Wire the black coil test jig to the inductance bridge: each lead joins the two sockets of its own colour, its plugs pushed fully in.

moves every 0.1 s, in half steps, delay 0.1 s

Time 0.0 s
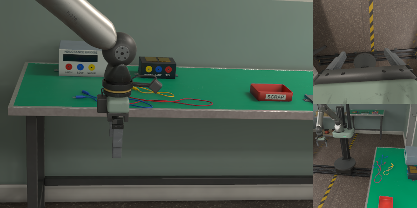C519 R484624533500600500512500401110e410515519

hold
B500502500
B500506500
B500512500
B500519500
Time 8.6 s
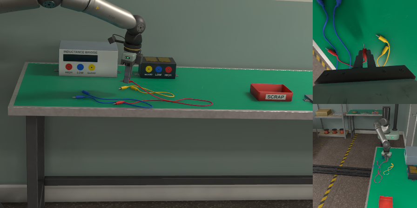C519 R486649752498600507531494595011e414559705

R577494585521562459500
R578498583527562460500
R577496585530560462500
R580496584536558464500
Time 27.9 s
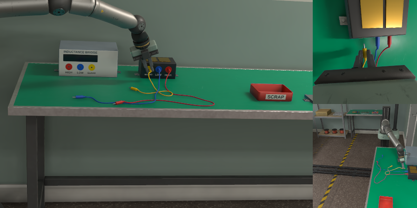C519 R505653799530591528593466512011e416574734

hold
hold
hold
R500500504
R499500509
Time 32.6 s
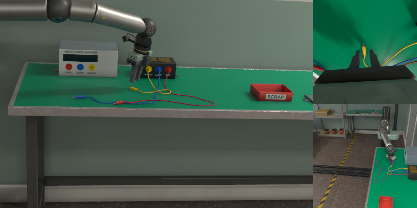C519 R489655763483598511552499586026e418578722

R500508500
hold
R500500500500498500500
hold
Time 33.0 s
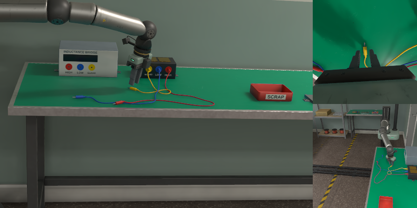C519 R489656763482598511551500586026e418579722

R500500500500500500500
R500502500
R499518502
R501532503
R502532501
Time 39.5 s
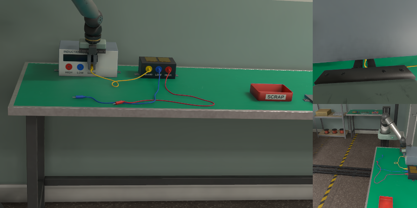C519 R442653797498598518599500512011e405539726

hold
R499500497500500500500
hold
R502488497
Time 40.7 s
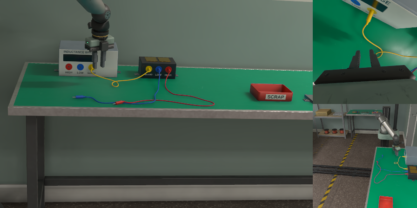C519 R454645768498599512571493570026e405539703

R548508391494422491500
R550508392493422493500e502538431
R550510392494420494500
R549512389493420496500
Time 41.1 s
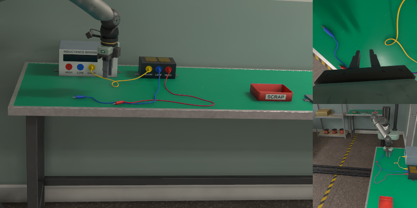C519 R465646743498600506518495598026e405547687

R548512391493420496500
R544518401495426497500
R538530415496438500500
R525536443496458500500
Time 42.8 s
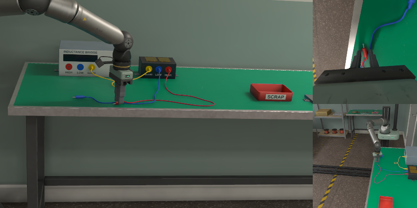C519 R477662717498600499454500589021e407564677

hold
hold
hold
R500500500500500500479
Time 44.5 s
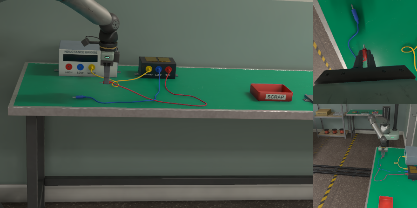C519 R459648738499600502511498599010e402542685

R425498585503572502500
R425496585502572504500
R426496586502572504500
R426496586502572504500e488462570
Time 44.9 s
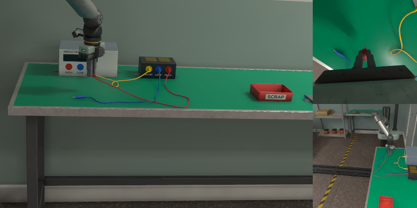C519 R442647757499600504562497579010e400531700

R426496586504572505500
R428500587504570505500
R432508585501564505500
R445518574501552505500
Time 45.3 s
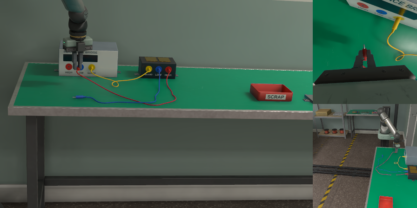C519 R426647776499600507593498536010e396524718

R464526560502536504500
R479526539502520501500
R491520523500508500500
R498510508
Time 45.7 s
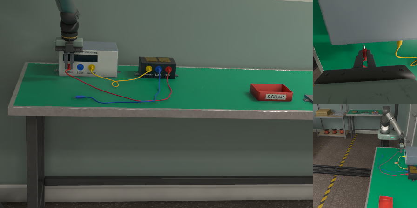C519 R418652788499600508599500513010e396526728

hold
hold
R502500501
R501500503
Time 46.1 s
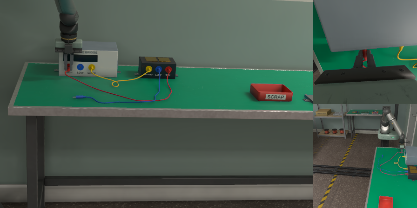C519 R418653788499600508599500513010e396526729

R499500506
R499500509
R500500512
R500500512
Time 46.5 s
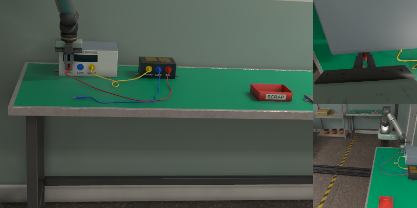C519 R418653790499600508599500513010e397526730

R497500512502500501500
R497500512
R498500511
R497500512
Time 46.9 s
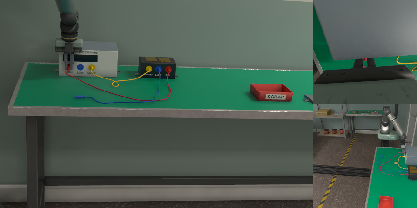C519 R418653792499600509599500513010e397527731

R498500515503500499500
R497500517
R498500518
R496500521504500500500
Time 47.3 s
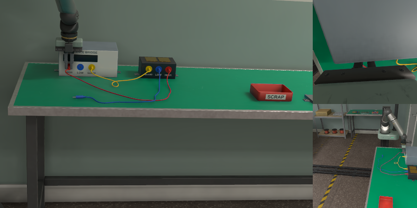C519 R418653793499600509599500512010e397527732

R497500524
R497500528
R498500527
hold
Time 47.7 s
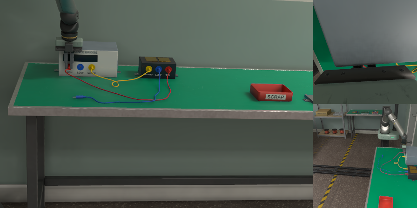C519 R418653795499600508599500512010e397528733

R497500524
hold
hold
R499500513505500499500
R499500502503500499500
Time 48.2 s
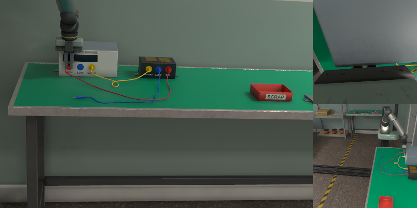C519 R418653795499600508599500512010e397527733

R500500500
R500500500
hold
hold
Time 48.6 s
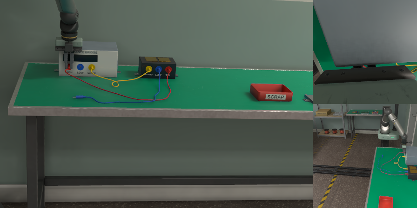C519 R418653795499600508599500512010e397527733

hold
hold
R501500498
hold
hold
R501500498500500500516
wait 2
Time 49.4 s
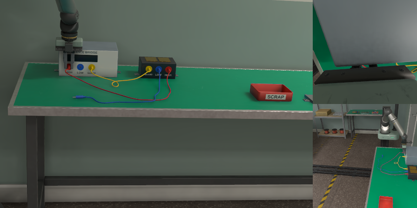C519 R418653794499600509599500512026e397527732

hold
R499488497
R501470491
R505460473498490499500
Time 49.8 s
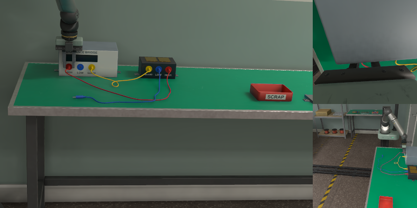C519 R418650793499600509599500512026e395525731

R514462450497470501500e499486436
R523476425498450503500
R529492403497430505500
R532502393497418505500
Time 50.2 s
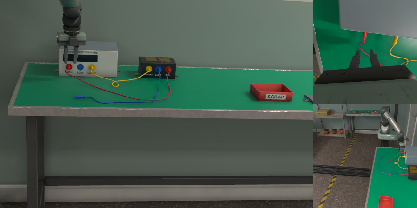C519 R422644778495600505588502547026e397525714

R534508390499416506500
R534510390502416508500
R533510392504416509500
R533510392504416509500
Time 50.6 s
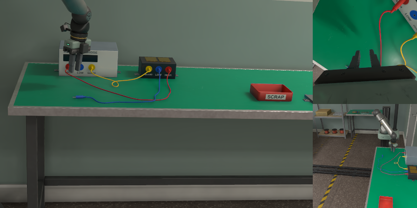C519 R430646753487599501542505591026e399533692

R533512392505416510500e497546414
R531520399506422509500e498550426
R525532417506434509500e501550444
R518536443503454507500
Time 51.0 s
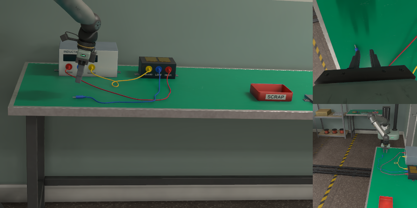C519 R437650731481598496485501599026e399544676

R509536470502476504500
R504526490502490501500
hold
R500502500
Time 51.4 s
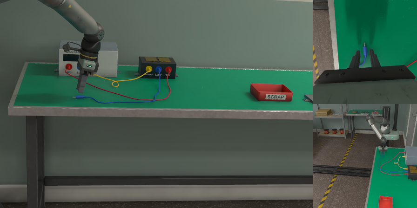C519 R438656727480598495473500596026e400548674

hold
hold
R500518500
R499534502500498500500
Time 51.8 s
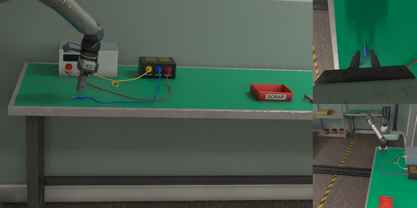C519 R438657727480598495474500596026e401549674

R501532503
R502520501
hold
hold
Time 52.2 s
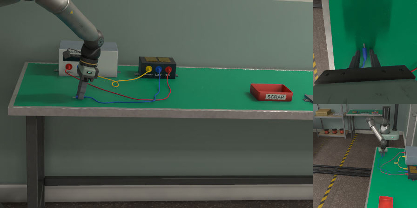C519 R438662727480598495473500596026e402552675

hold
R498500499500500500474
hold
R500500500
hold
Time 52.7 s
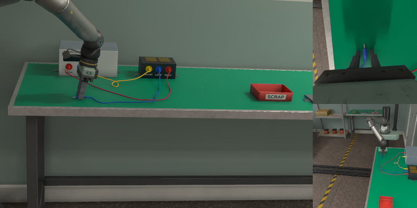C519 R438662727480598495473500596026e402552675

hold
hold
hold
hold
R500488500
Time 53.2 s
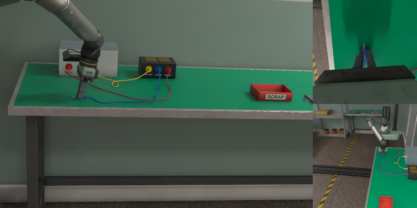C519 R438662727480598495473500596011e402552675

R500468500
R499450513498512499500
R497440536498530496500
R493448561499550495500e492458525
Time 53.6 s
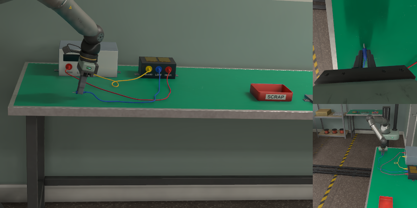C519 R438654730481598495480501598011e400545677

R489466583498570492500e499464539
R490482597500582493500
R489490603501588494500
R487494602502588497500
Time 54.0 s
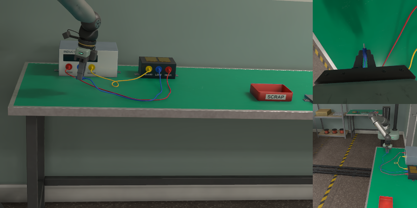C519 R436647749486599504534501594011e400537688

R488496600504588498500
R490498601504588500500
R489500603508586502500
R488508596507576504500
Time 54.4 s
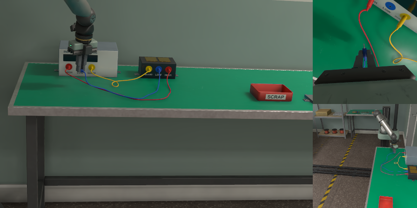C519 R433647771493599514586499552011e400531706

R488520584507560504500
R494526564505540503500
R495526539502520501500
R497518520502508501500
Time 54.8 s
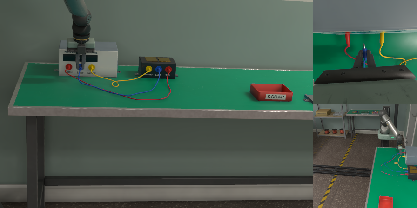C519 R431651788497598520599500515011e402532719

R499508506
R500502500500500500500
hold
hold
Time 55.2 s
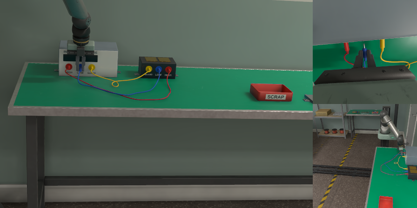C519 R431653790497598521599500512011e402532720

hold
R500498500e503504495
R500498504
R499500509
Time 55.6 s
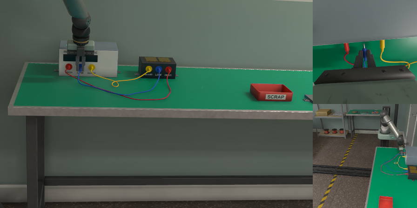C519 R431653790497598521599500513011e402533720

R498500511
R498500511
R500500512
R500500512502500501500
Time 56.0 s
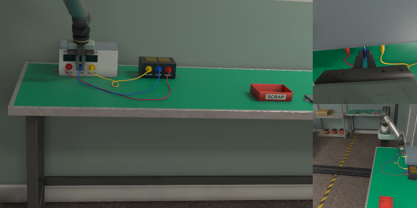C519 R430653792497598521599500513011e403533722

R498500511
R497500512
R498500515503500499500
R498500518
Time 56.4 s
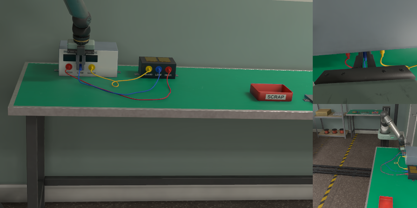C519 R430653794497598521599500512011e403534723

R497500520
R498500522
R498500527505500499500
R496500530
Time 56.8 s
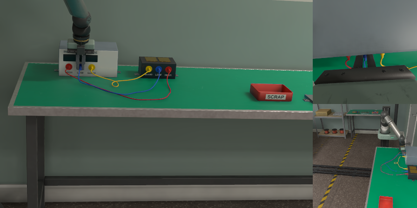C519 R430653795497598520599501512011e403534724

R496500533
R496500533507500500500
hold
hold
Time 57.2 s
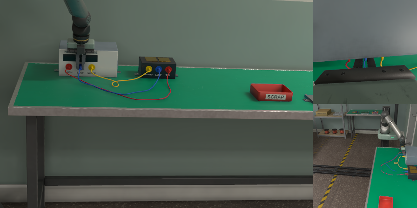C519 R430653796497598520599500512011e403534725

R500500512504500500500
R500500500503500499500
R501500498501500498500
hold
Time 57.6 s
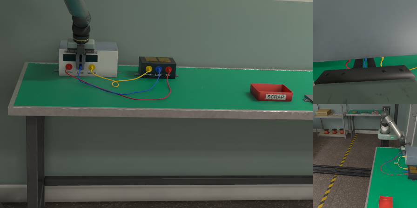C519 R430653796498598520599500512011e402533725

hold
R500500500500500500515
hold
hold
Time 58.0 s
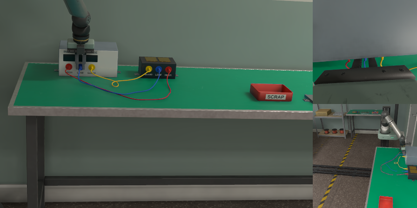C519 R430653796498598520599500512026e402533725

hold
R499488497
R501466491
R497440477
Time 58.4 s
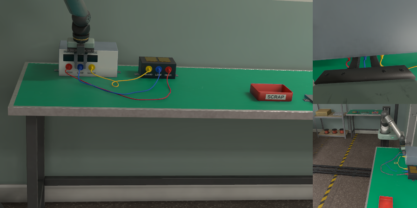C519 R430649795498598520599500512026e401531723

R492416460
R487410448
R482422442
R482442449
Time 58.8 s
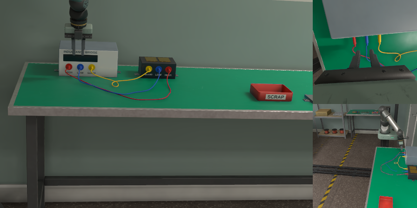C519 R427631784498598521599499512026e391518711

R487460464
R494478480
R498492492
hold
